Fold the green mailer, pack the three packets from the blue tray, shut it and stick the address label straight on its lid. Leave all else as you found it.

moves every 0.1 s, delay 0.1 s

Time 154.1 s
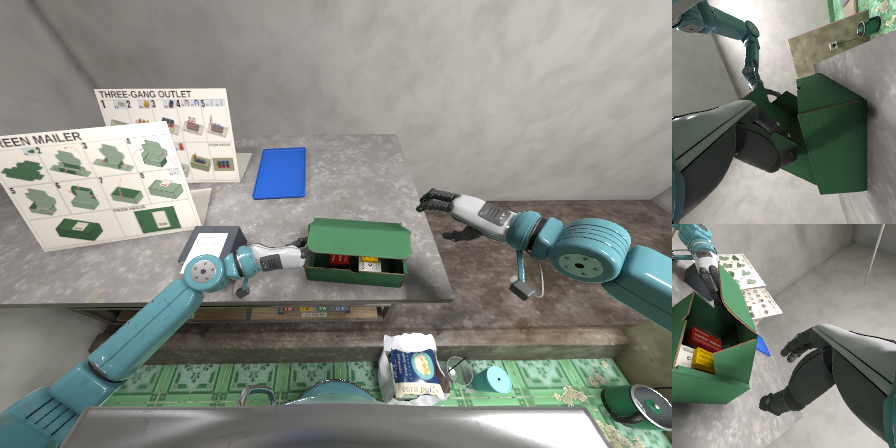C550 R555591331473581552432446549070t515505624i521589625m504589625e631566241 L487609332548535581413534537004t515462623i522450625m505436623e401600246 E500550

R484488507476520502500
R478490505475521500500
R472491501475521496500
R467492498475521493500e453502574
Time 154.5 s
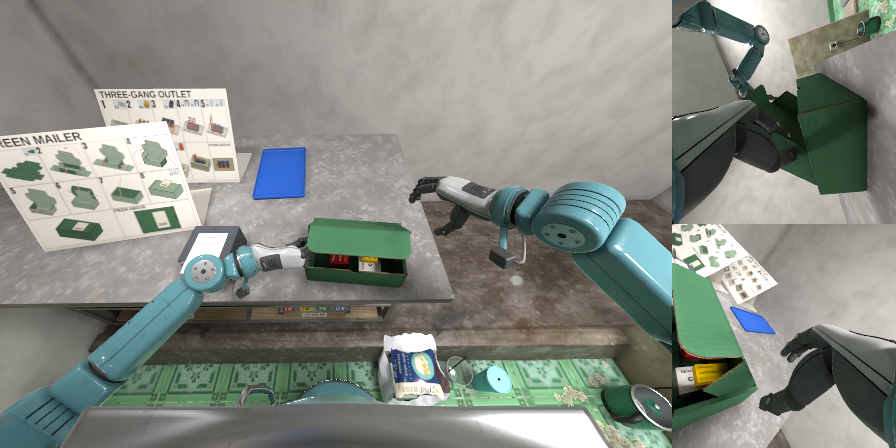C550 R549587334480594528452466581070t515505624i521589625m504589625e620579257 L487609332548535581413534536004t515462623i522450625m505436623e401600246 E500550

R465492497476521492500e448490573
R465492497476521491500e449477567
R464494496476520491500e451466559
R461495495477519491500e455457550
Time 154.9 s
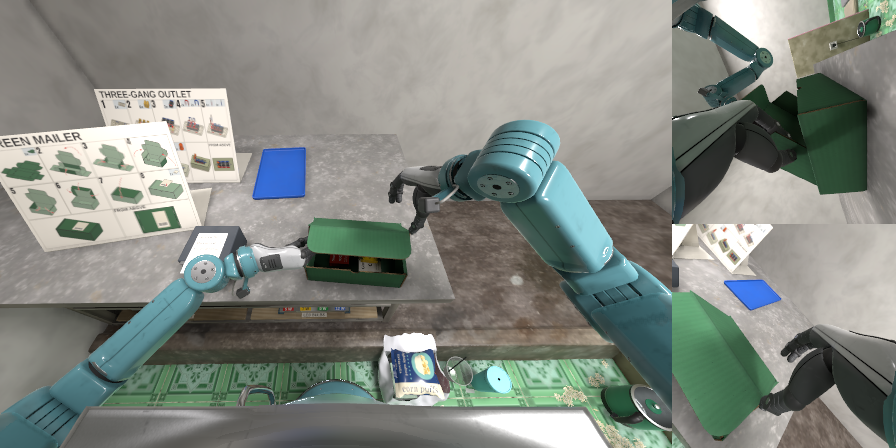C550 R534584331494600497478502597070t515505624i521589625m504589625e599576287 L487609332548535581413534536004t515462623i522450625m505436623e401600246 E500550

R457501493484514494500e463459536
R456508490492508497500e471468523
R469510492e482483512
R487505496
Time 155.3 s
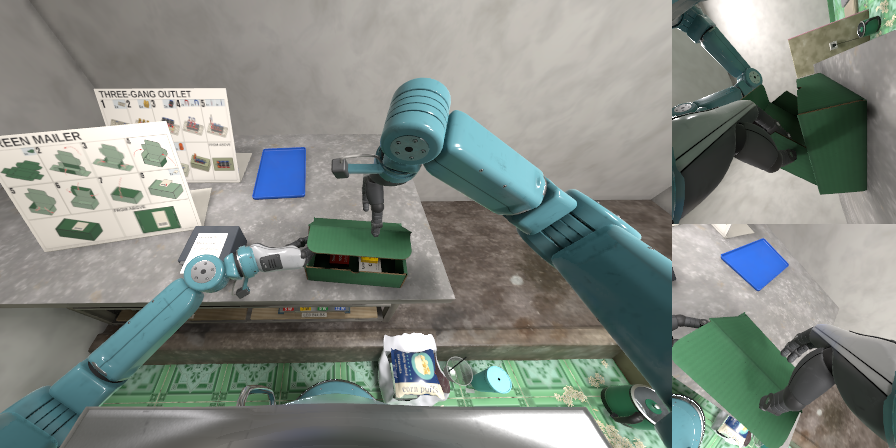C550 R517584327501596474499526596070t515505624i521589625m504589625e583560303 L487609332548535581413534536004t515462623i522450625m505436623e401600246 E500550

hold
hold
R500505498500502500500e502499499 Lt505493499i498510496
R499511495501505500500e504495500 Lt502497499i499504498
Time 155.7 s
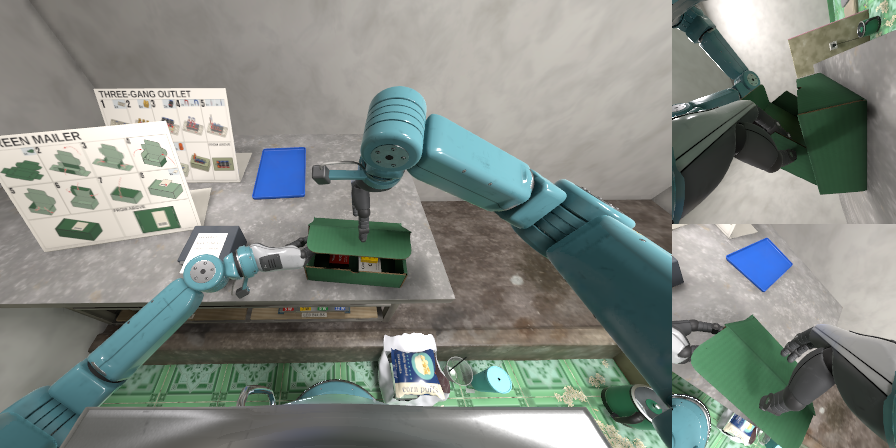C550 R514585326500596473499527596070t515505624i521589625m504589625e581559304 L487608332548535581413534537004t515462623i522450625m505436623e401600246 E500550

R499513493501507500500e505493501 Lt500501500i500499500
R499513493501506500500e504494501 Lm500499500
R499508496501504500500e502496500 Lt501502500i501498500m500497500
Lt501502500i500498500m500496500
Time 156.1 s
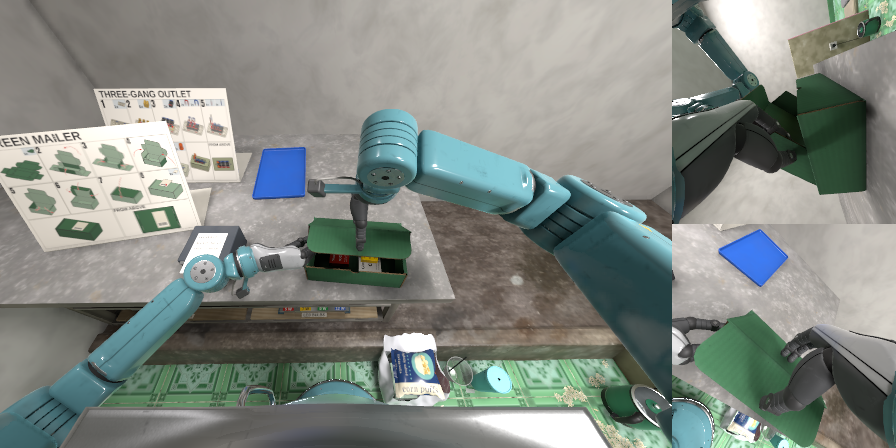C551 R513590324498597475507525596070t515505624i521589625m504589625e583557304 L487609332548535581413534537006t514463623i522448625m505436623e401600246 E500550

Lt500505500i500495500m500495500
L500500500t500511500i500485500m500491501
L500499497i500485500
L499499493t501507501m500496502
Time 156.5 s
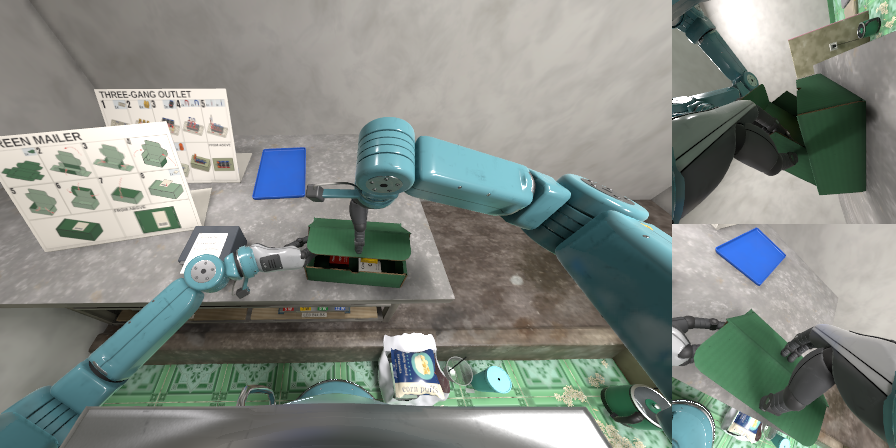C550 R513591324498597475509525597070t515504624i521589625m504590625e583556304 L487609332548535580413534537016t515468624i522443625m505430624e401600246 E500550

Rt501500500 L498498485i499495500m500500501
Rm499499500 L498497477t500501501m499503501
L497497468t500501500m499504500e484492477
L497497464m500504500e483490475
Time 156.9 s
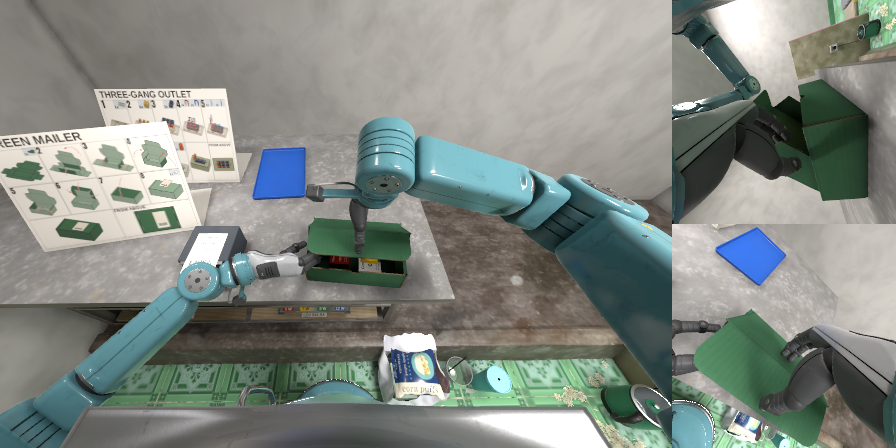C551 R513591324498597475509525597070t515504624i521589625m504590625e583556304 L486608326548535581413534537031t515475624i521431625m504427625e399599241 E500550

L498498475
Rt500500501 L500498491
hold
hold
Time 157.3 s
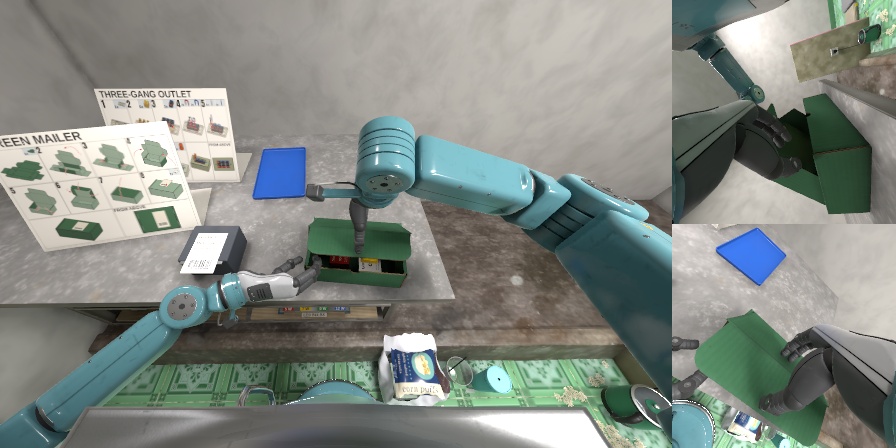C550 R513591323498597475508525597070t515504624i521589625m504590625e583556304 L485607316548535581413534537030t515476624i521431625m504431625e394596234 E500550

Rm500499501
Rt500498500i500499501
Rt500503500i500496501m501498500 L489499499t500506500i500493500m500494500
Rt500509500i500493501m501496500 L469497498t500512500i500488500m500488500
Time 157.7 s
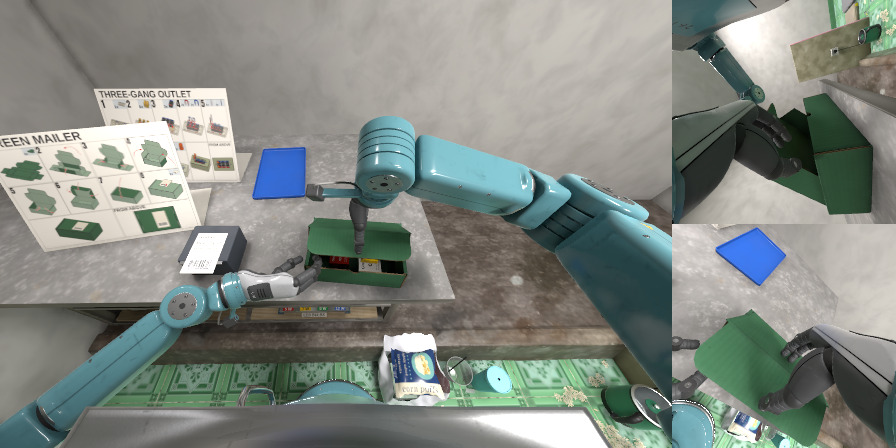C550 R513590323498597475509525597071t515503625i521589625m504589626e583556304 L485607316548535581413534537030t515476624i521431625m504431625e394596234 E500550

Rt500512500i500491500m500495499 L464494502494497498500t500514500i500486500m500486500
L477491510483492495500
Ri500497500m500499500 L491490516478489494500e470468531
Rt500500499i500501499m500501500 L497492515480490495500
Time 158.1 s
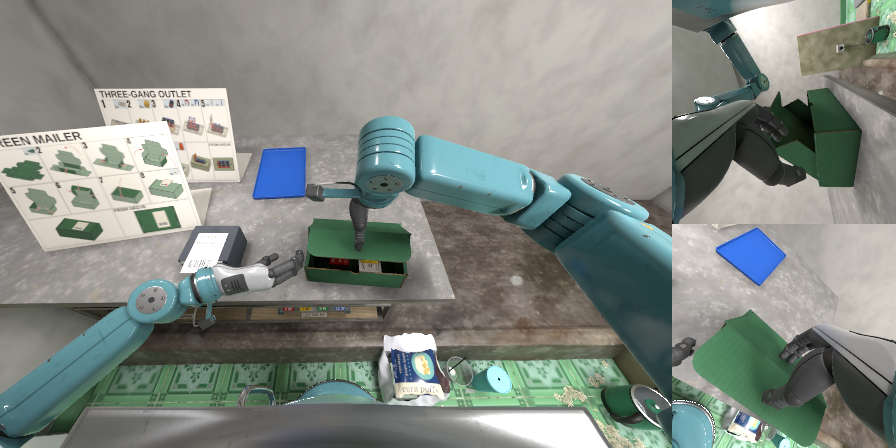C550 R513590323498597475509525597056t515513625i521583626m504585625e583556304 L474604318544545578413543524057t515489624i521417625m504417625e387590232 E500550

Rt500497500i500503500m500502501 L496494511483492496500e480470529
Rt500495500i500504500m500503500 L497493509484493495500e495490514
Rt500495500i500504500 L497491513480491494500e510513503
Rt500496500 L496490518474488493500
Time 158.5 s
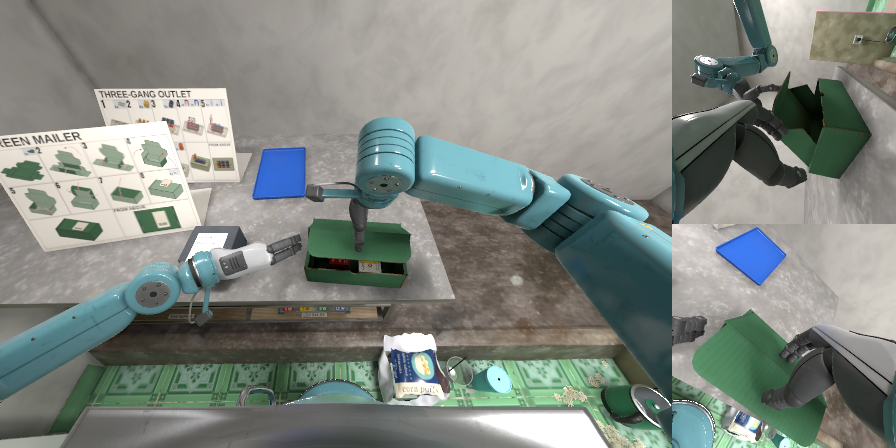C550 R513591323498597475509525596061t515510625i521586626m504587625e583556304 L472602322539561569414552502059t515490624i521416625m504416625e379579243 E500550

R500500500t500497500i500502500 L494490522471486493500
L494490524471486493500
Rt500498500 L498494529470490494500
L505498535470495496500
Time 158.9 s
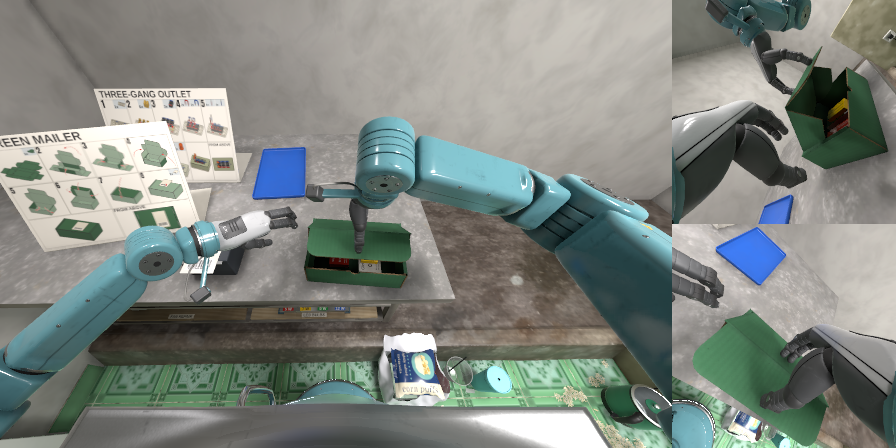C550 R513591323498597475509525596066t515507625i521588626m504589625e583556304 L470599331535582546423553465059t515490624i521416625m504416625e387588248 E500550

L516508541477507501500
L528518543486520506500e541493567
L532521541493525507500
L531519537496525507500
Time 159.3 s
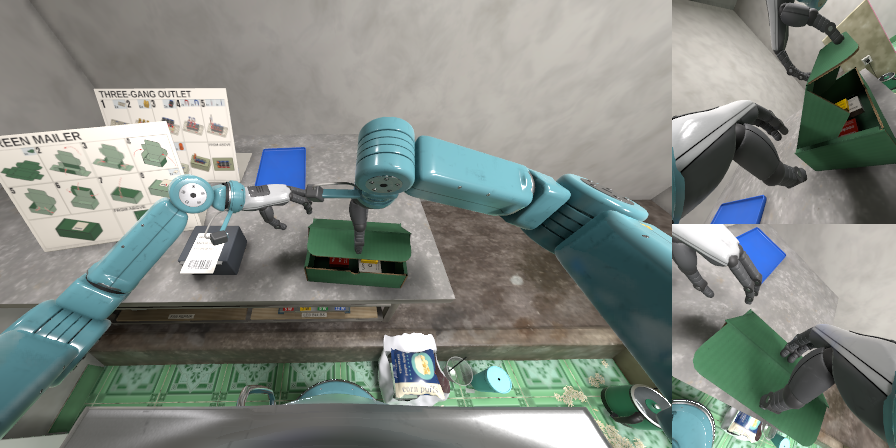C551 R513591323498597475509525597067t515506625i521588626m504589625e583556304 L478604347536592515415538464059t515490624i521416625m504416625e400588272 E500550

Rt500499500 L527518532497522506500
L525516526498518505500
L524515521498514504500
Rt500501500 L523515519498512504500
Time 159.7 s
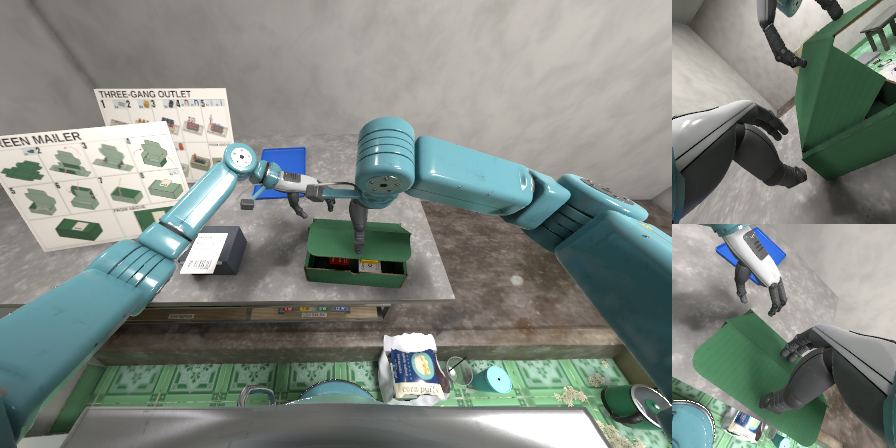C551 R513591323498597475509525596068t515506625i521588626m504589625e583556304 L490611359531595500405531491059t515490624i521416625m504416625e421580293 E500550

Rt500504500i500498500m500499500 L528514510499508503500
L535513500500503502500
L539513494
Rt500501500 L539512493
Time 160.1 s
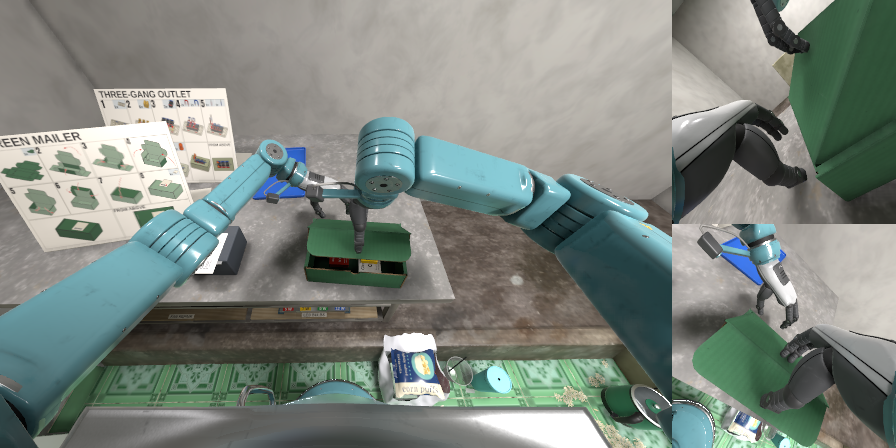C550 R513591323498597475509525596066t515507625i521587626m504589625e583556304 L503616361528596495404528500059t515490624i521416625m504416625e439571302 E500550

Rt500499500i500501500 L527508495500500500500
Rm500500501 L511503498
hold
Rt500499500
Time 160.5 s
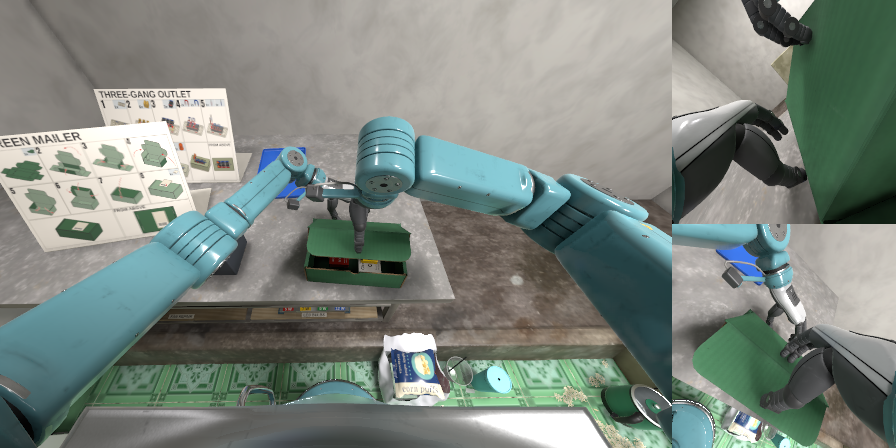C550 R513591323498597475509525597066t515507625i521588626m504589625e583556304 L512619359527596495404527500059t515490624i521416625m504416625e447572301 E500550

hold
Rt500498500
hold
L500500501
hold
Rt500502500i500499500
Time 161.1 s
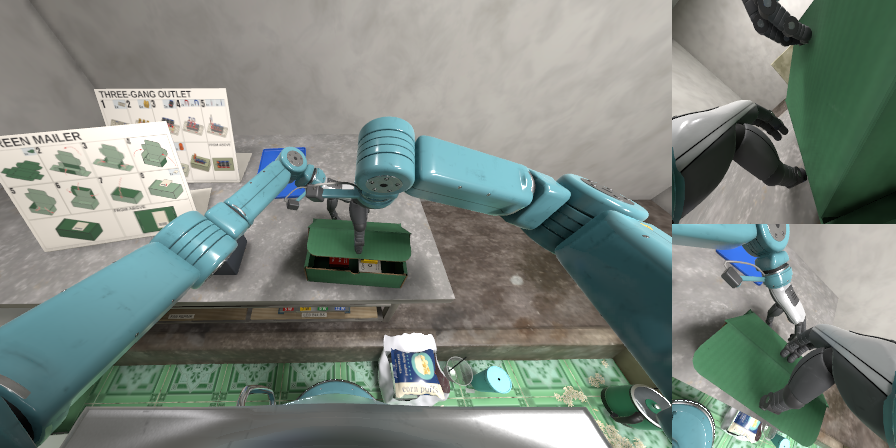C550 R513591323498597476509525597068t515505625i521588626m504589626e583556304 L512619360528596496404528500059t515490624i521416625m504416625e447572301 E500550

Rt500504500i500498500m500499499
hold
R500502499503500500500t500501500i500499500e502497500 L499500499
R500506498511499499500i500501500e505490501 L499500496
R500511497517499498500t500499500e506485502 L498501494500499500500
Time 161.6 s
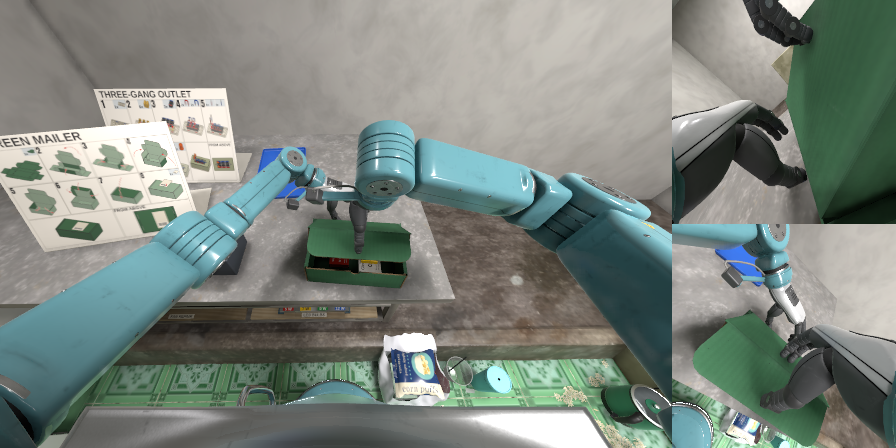C551 R513591323498597477509523597065t515507625i521587626m504588625e583556304 L512619360528596496404528500059t515490624i521416625m504416625e447572301 E500550

R500513499520500498500t500503500i500493500m500493501e503489502 L499501493
R501514502519500499500t500499500i500501500m500501501e500499500 L499500494
R501515506514499499500t500498500i500503500m500502500
R501517510507500500500t500497500
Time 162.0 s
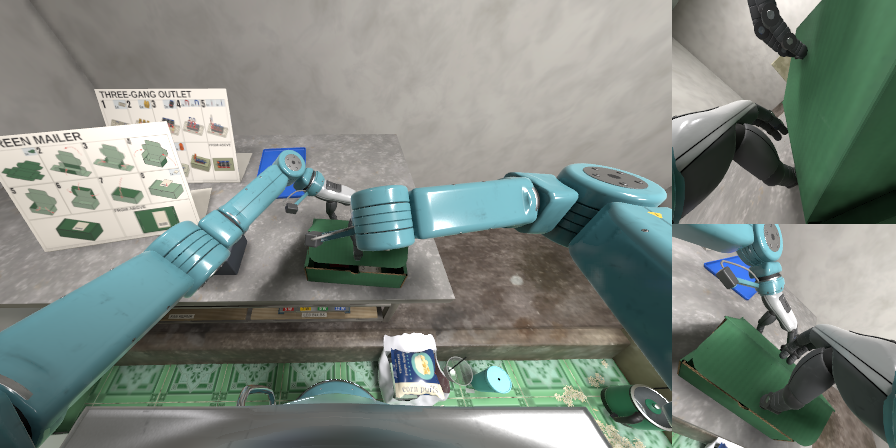C550 R513597324500600506508494600065t515505625i521585626m504586626e584552305 L511619357528596496404528499059t515490624i521416625m504416625e443575300 E500550

R501512510
R501506506t500502500m500501500 L500500500
Rt500504500
Rt500506500
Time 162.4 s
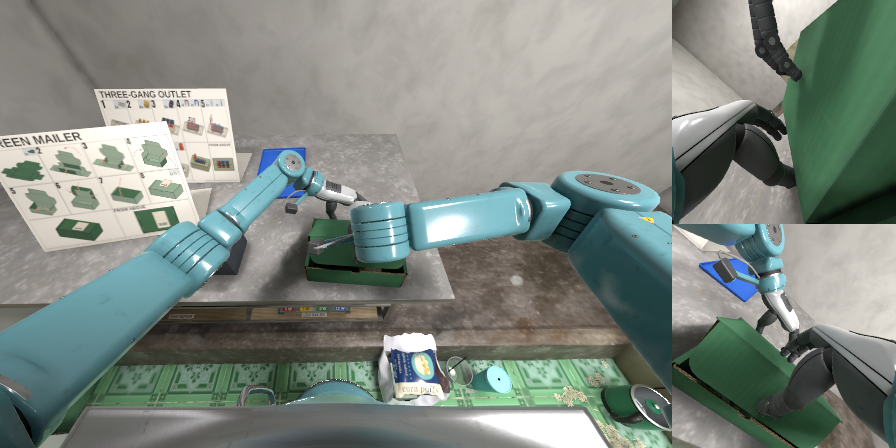C550 R513600327500600509508491599075t515499624i521589626m504589625e584554304 L511619357528596496404528499059t514490624i521416625m504416625e443576299 E500550

R500500500t500507500
Rt501508500 Lt502501500
hold
Rt501507501
Rt501507501
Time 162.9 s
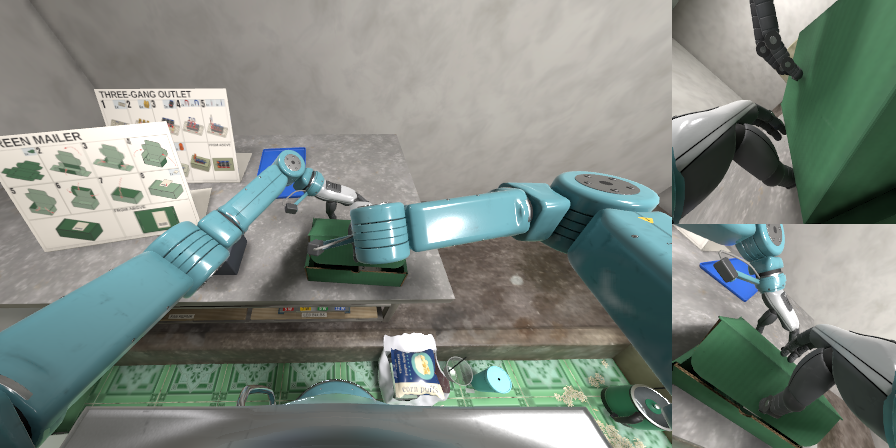C550 R513600327500600509508491599072t514502624i521589626m504589625e584554304 L511619357528596496404528499060t514491624i521416625m504416625e443576299 E500550

R500503505499500500500 Lt503500500
R501507510497500500500 L501501499
R502511510499501500500t502507501
R501514504503501500500 Lt503500501
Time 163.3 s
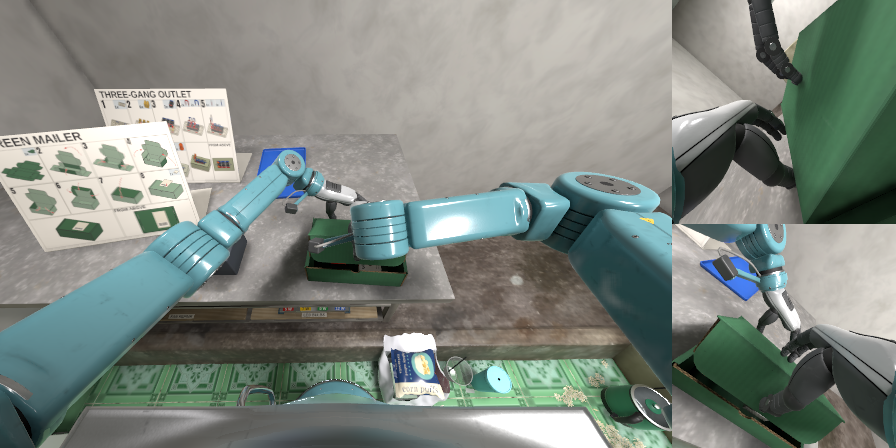C550 R513601328500600507507493599071t514503624i521589626m504589625e585555304 L511619357528596496404528499060t514491624i521416625m504416625e443576299 E500550

R500514497507500499500 Lt504500501
R499513495508500499500t501507500
R499512495507500499500
R500512495506500500500i500499500 Lt504499500
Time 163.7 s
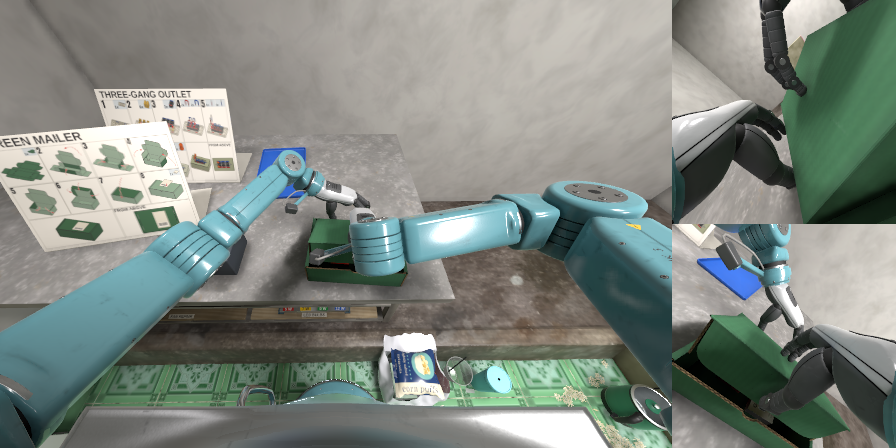C550 R514606328501599515508485599071t515504625i521590626m504591625e584558303 L511619357527596496404527500061t514492625i521416625m504416625e443576299 E500550

R499510494500500500500 Lt504498500i500499501
R498508493490500501500i500498500m500497501e499500500
R497506494482500501500t501505500i500497500m500495501 Lt504498500
R498506496479500502500i500496500m501493500 Lt504498500i500501500
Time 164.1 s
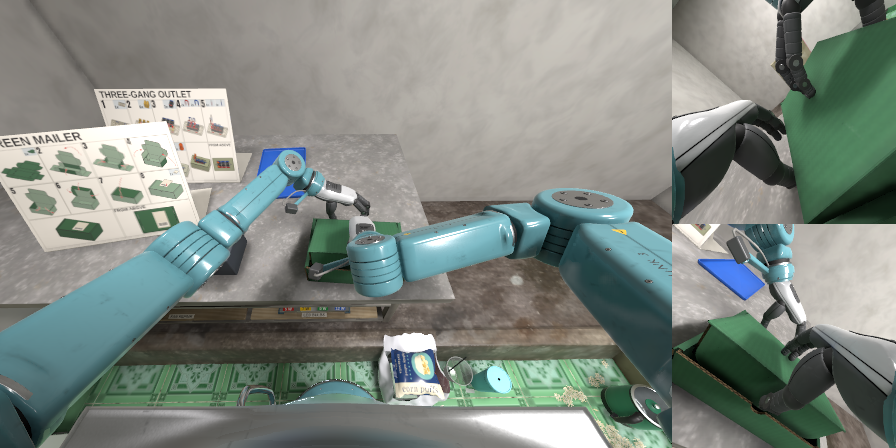C550 R513609326501599516508484598073t515505624i521592625m503594625e583560303 L511619357527596496404527500061t515491625i521415626m504416625e443576299 E500550

R499507497481500502500i500496500m501491500
R499509498485500502500m502490500 L501500500
R499508499490500501500t500501500i500499500m501491500
R500505499t499497500i500501500m501494500 Lt498500500
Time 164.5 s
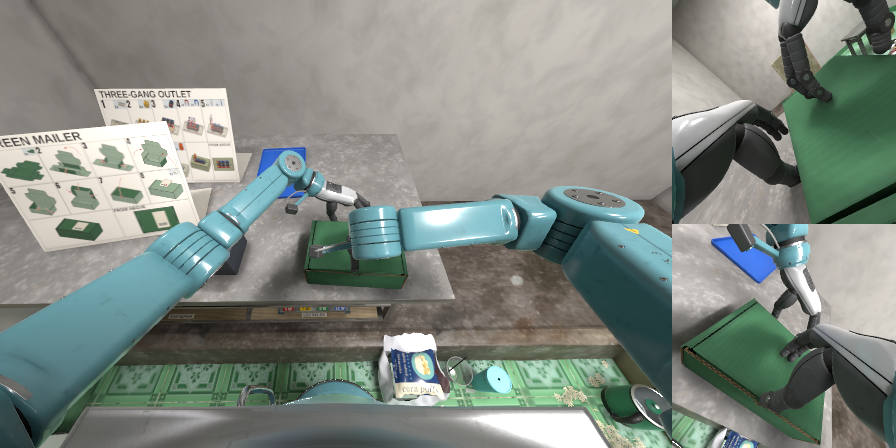C550 R513611324499600492508508599065t516509624i521588625m504589625e585559303 L511619356528596496404528499059t518490625i521416626m504416625e443576299 E500550

Rt499495500i500502500 Lt497501500
Rm500502500
R500503499498500500500m499505500
Ri500502500
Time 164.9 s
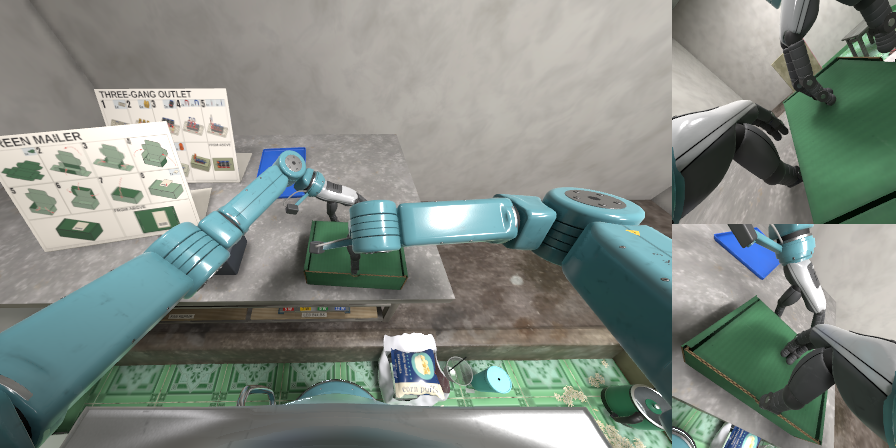C550 R513612324499599490508510599066t516505624i521588625m505584625e585560303 L512619357528596496404528499059t516490625i521416626m504416625e443576299 E500550

hold
R504494500498498500500t500506500i500493500m500494500 L498491502t499495500i500504500m500505500
R512477500499495499500t500511500i500487500m500488500 L494474505t499489500i500510500m500511500
R519468500501487499500t500512500 L486464503501497498500t500488500i500511500m500512500
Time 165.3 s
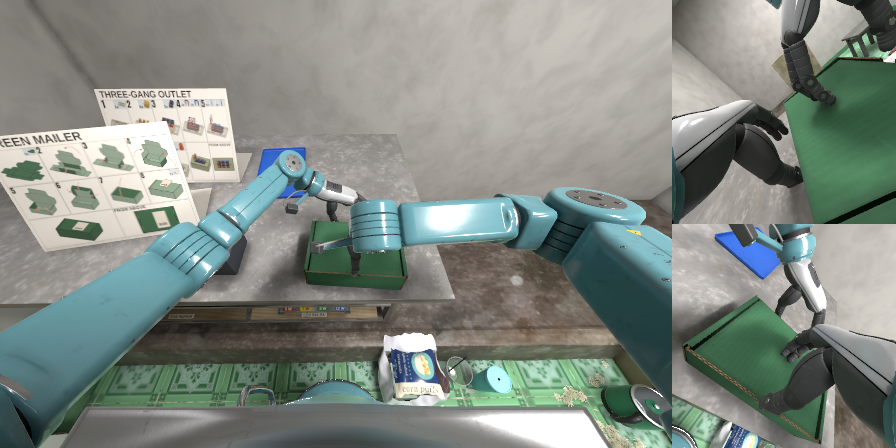C550 R513611323499599489507511599068t515505624i521589625m504587625e586559302 L511618357528596496404528499058t516490625i521417626m504417625e443576299 E500550

R523475500503477499500t500511500i500488500m500488500e536476489 L477466494503492493500t500489500i500512500m500511500
R523485501503471499500t500510500i500489500m500489500 L468474484505488489500t500497500i500506500m500505500
R523491501503470499500t500510500i500496500m500496500 L462483476507484485500t500497500i500505500m500504500
R522493501504471499500t500504500i500496500m500496500 L460491470508481482500t500500499m500501500
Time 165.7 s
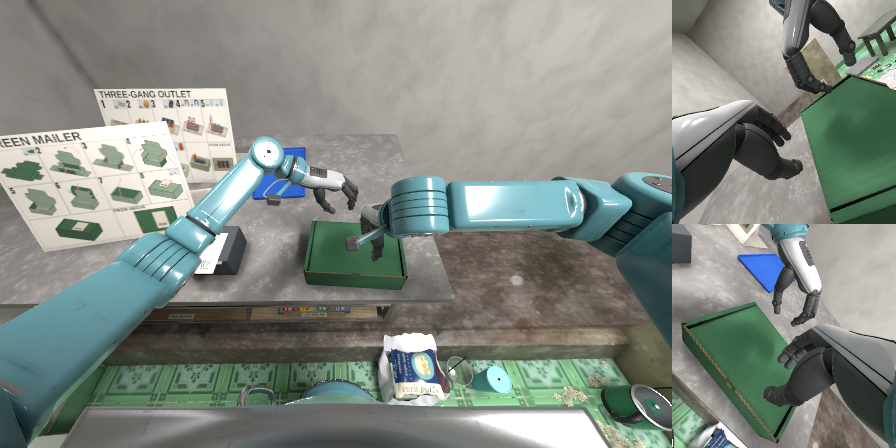C550 R522601324503600493478508597038t516519625i521572625m504572625e600551298 L503604355535593503407536491033t515478625i521430626m504430625e428581295 E500550

R524493501504469498500t500504500i500497500m500498500 L457493465509479480500t500495499i500505499m500502500
R525493501504466498500t500501499i500499500m500499500 L453492462509477478500t500499500i500501500m499500500
R527493501504465498500t500506498i500496499m500498499 L452492461510476478500t500496500i500503499m500502500
R527493501505465498500t500501500i500499500m500499500 L452493462510476478500t500500501i500498500m499500500
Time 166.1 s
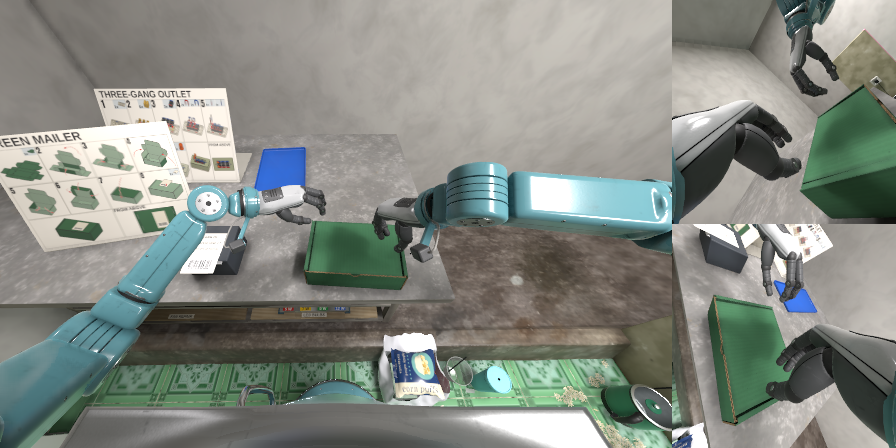C551 R532598324507600501438504578028t516525624i521568625m504568625e615546287 L486599342555579528426562472027t515475624i521434625m504432625e406596266 E500550

R527493501505465498500t500505500i500497500m500498500 L450495465510475481500m501500500
R527493502504465498500t500508499i500495499m500497500 L446498470509472484500m500499500
R527493502504465498500t500499500i500501500m500500501 L442502477507469489500
R526493501505466499500 L440506483505467494500
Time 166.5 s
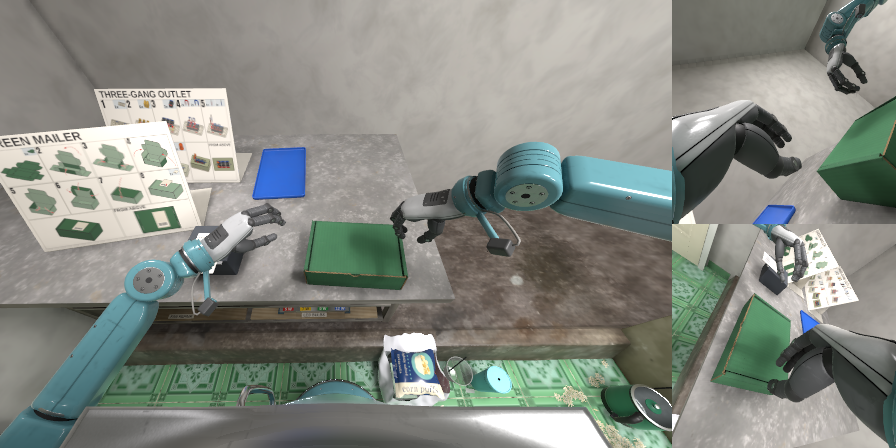C550 R544595325507599511408502538021t516530624i521565625m504566625e625542276 L465596329558556559459583461028t515475625i521432625m504432625e401601227 E500550

R517495501503477500500m500502500e504497493 L440508487504466498500
R506498500501490500500e501495499 L440509489503466499500
Re499497501 L439510491502466499500e550502469
L442509492502467499500e553504482
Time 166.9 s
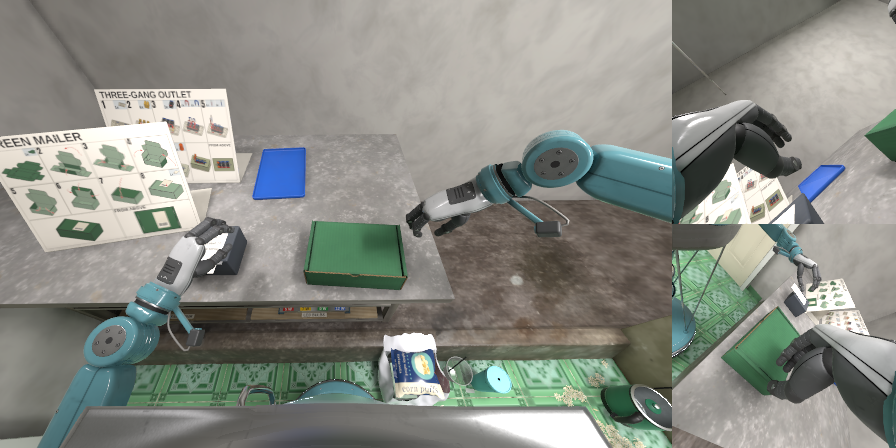C550 R551593326502598517400501506026t515526624i521567625m504567625e627541272 L439597324527549583484587454028t515475625i521432625m504431625e419602203 E500550

L462507494501478500500e540503492
L484505496500490500500e520502498
Le506500499
hold
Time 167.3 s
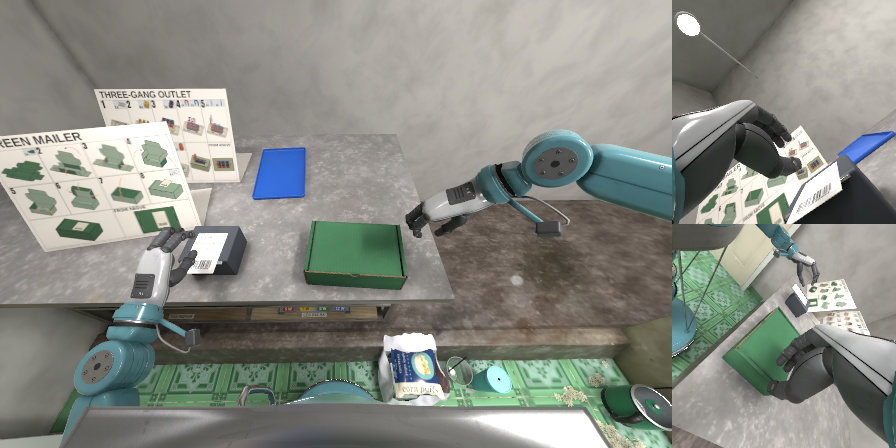C550 R551593326503598517400502506026t515526624i521567625m504567625e627541272 L422599322500547588500588453028t515475625i521432625m504431625e433603198 E500550

hold
hold
B491500500
B476500500
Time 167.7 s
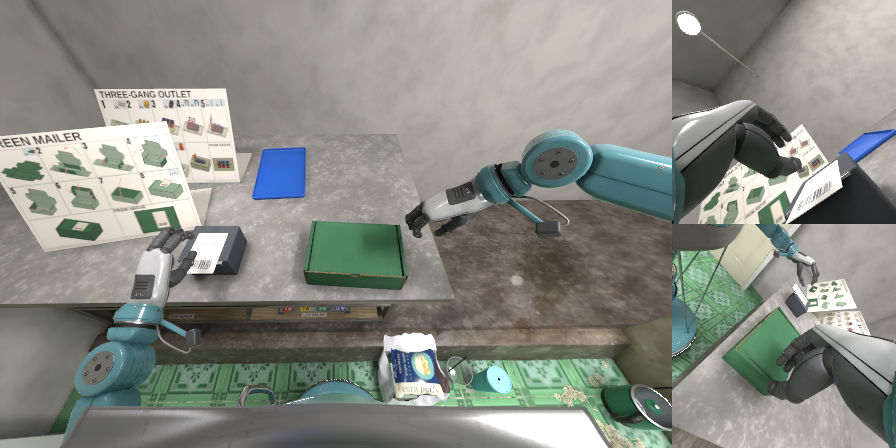C551 R551593326503599517400502506026t515526624i521567625m504567625e627540272 L422600321500547588500588453028t515475625i521432625m504431625e434603198 E500550

B462500500
B455500500
B457500500
B469500500
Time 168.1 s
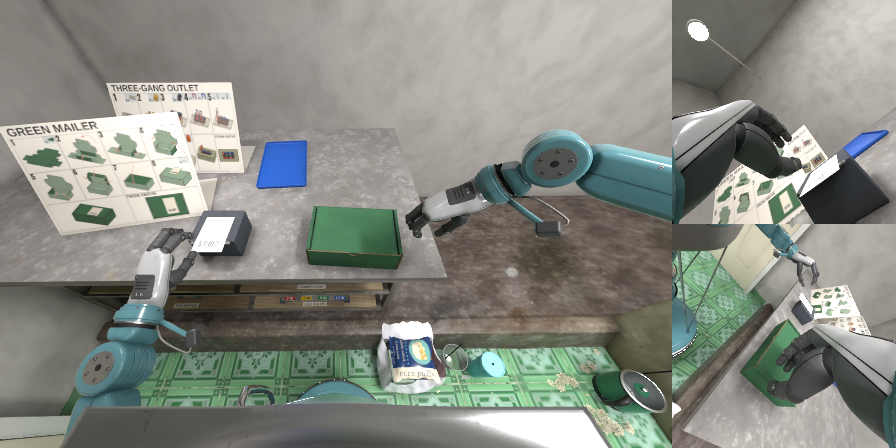C550 R551592326503598517400502506026t515526624i521567625m504567625e627541275 L422600322499547588500588453028t515475625i521432625m504431625e434603201 E500550

B486500500
hold
hold
hold
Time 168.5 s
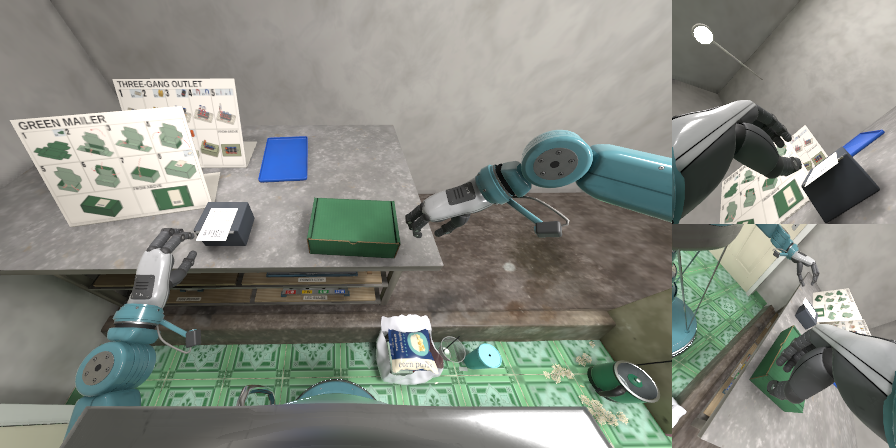C551 R551593326503598517400502506026t515526624i521567625m504567625e627540272 L422600321499547588500588453028t515475625i521432625m504431625e434603198 E500550

hold
hold
hold
hold
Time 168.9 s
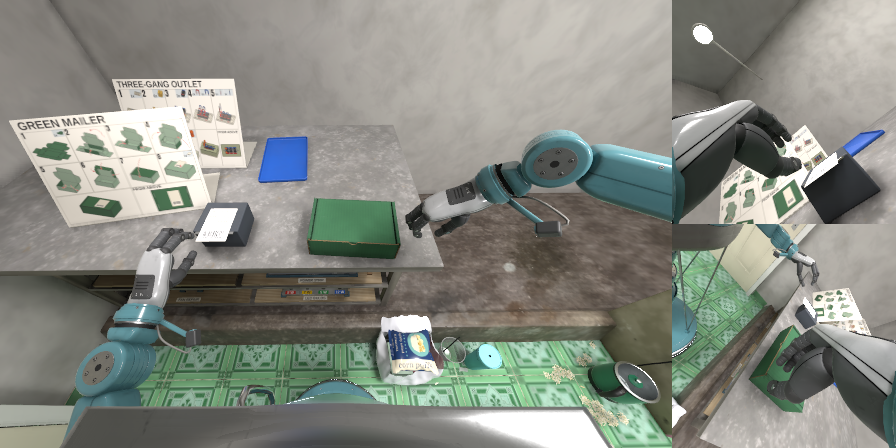C551 R551593326503598517400502506026t515526624i521567625m504567625e627541272 L422600321499547588500588453028t515475625i521432625m504431625e434603198 E500550

Le493498498
Le487497497
Le486496497
Le488497498
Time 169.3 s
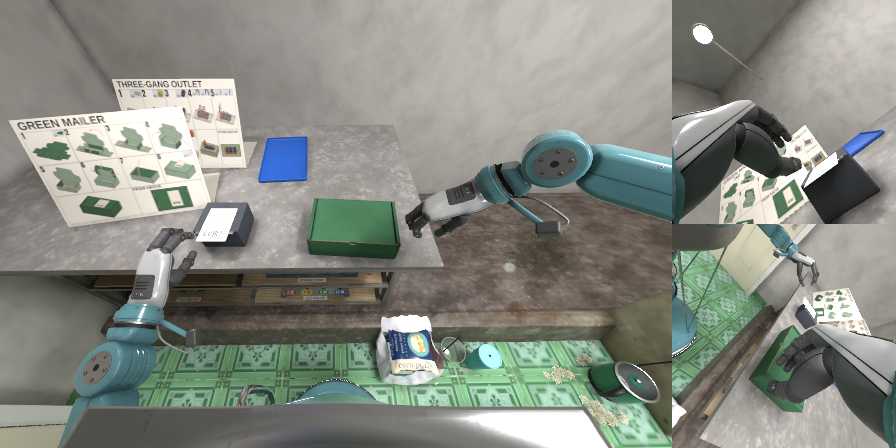C550 R551593326503599517400502506026t515526624i521567625m504567625e627540272 L422600321499547588500588453028t515475625i521432625m504431625e431602197 E500550

L500501500
L500513504501500500500e512506507
L499527510503500500500e532513517
L499534514504500500500e536515525
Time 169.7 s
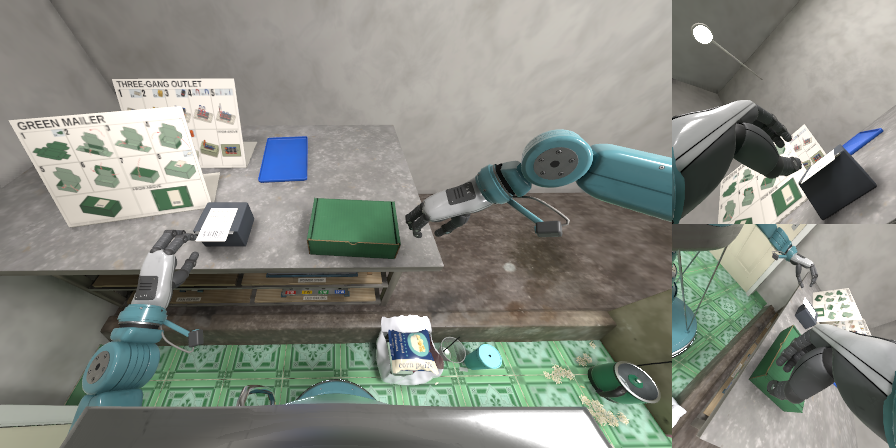C550 R551592326503598517400502506026t515526624i521567625m504567625e627540272 L422603323500546589500589454028t515475625i521432625m504431625e430602198 E500550

L500533516503500500500e525513526
L500523518502500500500e507509522
L500510520e495507520
L500502522e492506519
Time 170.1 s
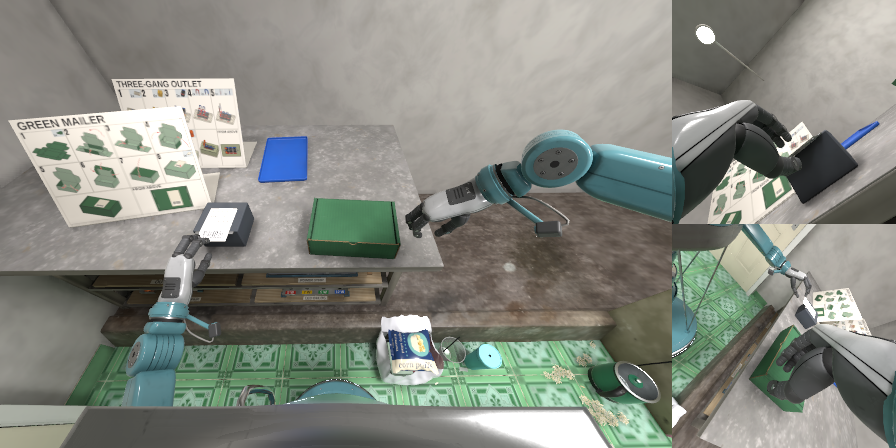C551 R551593326503599517400502506026t515526624i521567625m504567625e627540272 L421614329499542591500591458028t515475625i521432625m504431625e441608208 E500550

L500501522e493506519
L500500515
hold
hold
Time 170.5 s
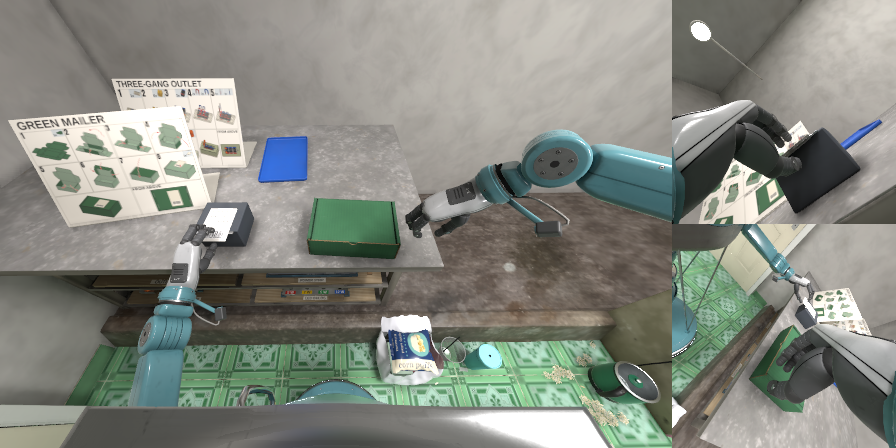C551 R551593326503599517400502506026t515526624i521567625m504567625e627540272 L422615337500542591500591458028t515475625i521432625m504431625e438610215 E500550

hold
Lt500496499i500501500m500502500
Lt500493499i500505500m500505500
hold
Li500505500m500505500
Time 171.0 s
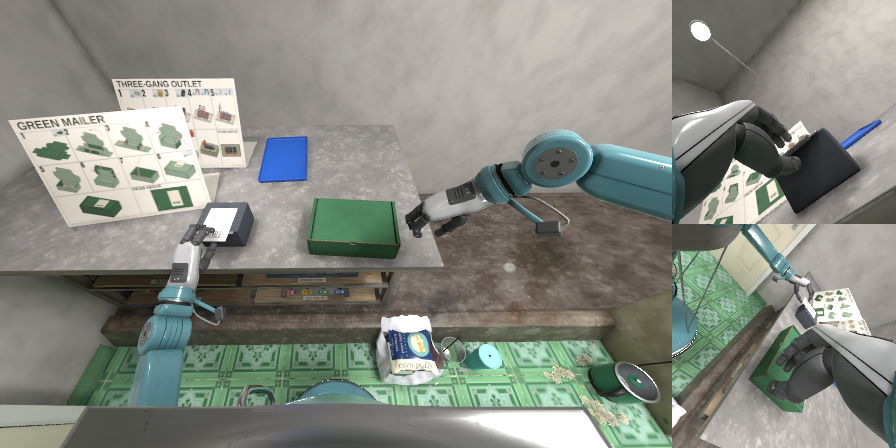C551 R551592326503598517400502506026t515526624i521567625m504567625e627540272 L422615337500542591500591458024t515472624i521433625m504433625e438610215 E500550

Lt500497500i500505500m500505500
Li500505500m500505500
Lt500497500i500505500m500505500
Lt500497500i500505500m500505500
